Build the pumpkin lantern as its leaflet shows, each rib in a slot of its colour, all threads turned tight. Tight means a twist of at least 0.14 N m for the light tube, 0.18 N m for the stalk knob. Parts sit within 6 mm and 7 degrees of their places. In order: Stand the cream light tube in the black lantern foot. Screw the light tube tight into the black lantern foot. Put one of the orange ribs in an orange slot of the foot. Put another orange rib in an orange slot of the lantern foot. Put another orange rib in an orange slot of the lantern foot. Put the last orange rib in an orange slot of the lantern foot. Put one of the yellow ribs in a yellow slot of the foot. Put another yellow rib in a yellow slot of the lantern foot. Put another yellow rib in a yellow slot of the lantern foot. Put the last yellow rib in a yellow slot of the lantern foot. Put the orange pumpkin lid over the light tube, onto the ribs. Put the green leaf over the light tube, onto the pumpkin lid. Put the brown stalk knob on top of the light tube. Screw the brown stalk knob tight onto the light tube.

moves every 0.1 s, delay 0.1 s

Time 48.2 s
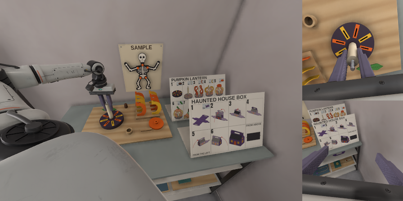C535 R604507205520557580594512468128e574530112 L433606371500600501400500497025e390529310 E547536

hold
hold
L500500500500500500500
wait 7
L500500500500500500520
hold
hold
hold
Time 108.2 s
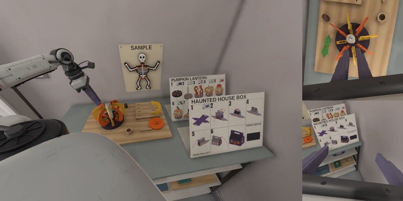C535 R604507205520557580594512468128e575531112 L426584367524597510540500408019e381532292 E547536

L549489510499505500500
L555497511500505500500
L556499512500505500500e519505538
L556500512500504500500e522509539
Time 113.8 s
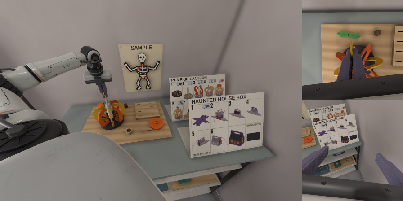C535 R604507205520557580594512468128e574531112 L426595386490597523593501536004e389534309 E547536

L500522500501496500500
L500507500
hold
hold
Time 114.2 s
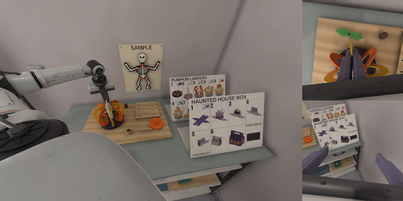C535 R604507205520557580594512468128e574531112 L426603386489596524591500541004e389535309 E547536

hold
L500500501499500500500
L500502501
L500504500
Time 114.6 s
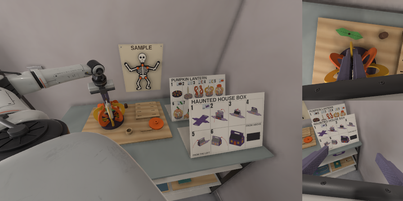C535 R604507205520557580594512468128e574531112 L426604386489597523591500541004e389535310 E547536

L500505500
L500506500500499499500
L500506500
L500506500500500500500
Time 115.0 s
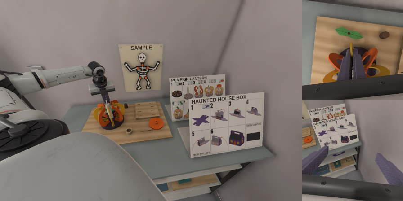C535 R604507205520557580594512468128e574531112 L426606386489597523591500542004e389535310 E547536

L500505500
L500505500
L500503500
hold
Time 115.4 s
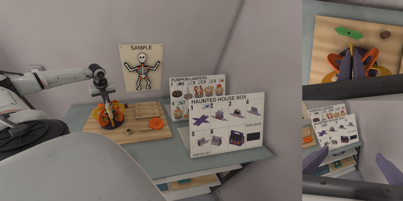C535 R604507205520557580594512468128e574531112 L426608386489597523591500542004e389535310 E547536

hold
L500501500500500500514
hold
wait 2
L500486500
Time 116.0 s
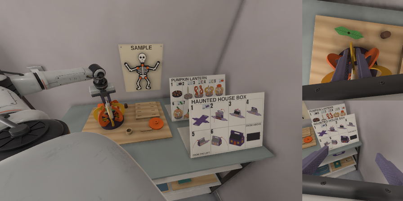C535 R604507205520557580594512468128e574531112 L426608386489597523591500542018e389535310 E547536

L500461500
L503444500501504499532e498502497
L508442499503510498500e498504497
L521460495505514497500
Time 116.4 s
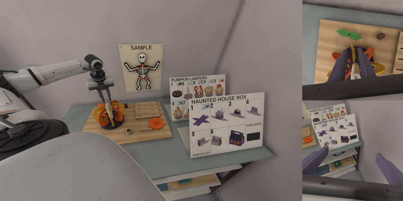C535 R604507205520557580594512468128e574531112 L427591386491596525593498538049e389535309 E547536

L541489489505517497500
L554510484506518498500
L558518483507517498500
L558518483507516498500
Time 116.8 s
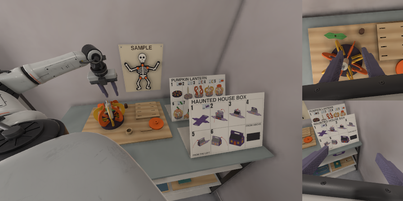C535 R604507205520557580594512468128e574531112 L442586381501594533598493516050e388536308 E547536

L558518482507516498500e507504512
L558518482508517498500
L558517483508517499500
L557518482508516499500
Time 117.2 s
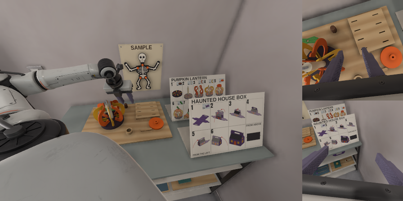C535 R604507205520557580594512468128e575531112 L470594373513589543599491488050e393536316 E547536

L557518482509515499500
L557517483510515500500
L557517483511515500500
L548521487510513500500
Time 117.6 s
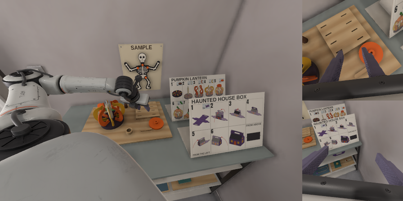C535 R604507205520557580594512468128e575531112 L496602365524582551593495464050e407540329 E547536

L532530493508511500500
L516528499506508500500
L505514500
hold
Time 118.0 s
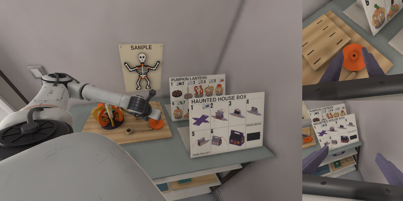C535 R604507205520557580594512468128e575531112 L508613362532577556587500451050e414545334 E547536

hold
hold
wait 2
L500500501
hold
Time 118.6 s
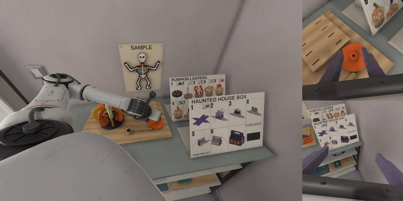C535 R604507205520557580594512468128e575531112 L508613362532577556587500451050e413545334 E547536

L500500501
hold
hold
L502513503500500501500
L503526506
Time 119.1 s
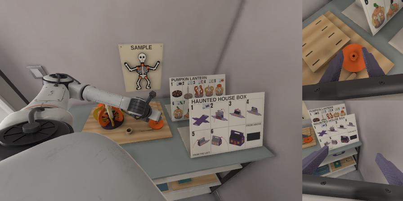C535 R604507205520557580594512468128e575531112 L508613363532577556587500451050e413545334 E547536

L504530507e511506506
L504524506
L502513504
hold
